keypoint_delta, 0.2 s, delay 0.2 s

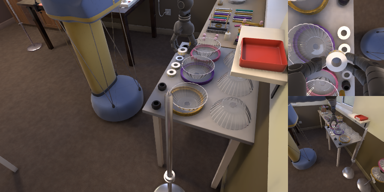R 167 618 963, 0 100 0, -83 0 55, 48, tips 0 -36 176, 15 34 178, -15 36 178. Base. Camera 1500, -7 71 70, 99 10 0

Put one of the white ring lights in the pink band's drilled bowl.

R572500572494499514511500483t500508498i500494499m500493499 B500500500
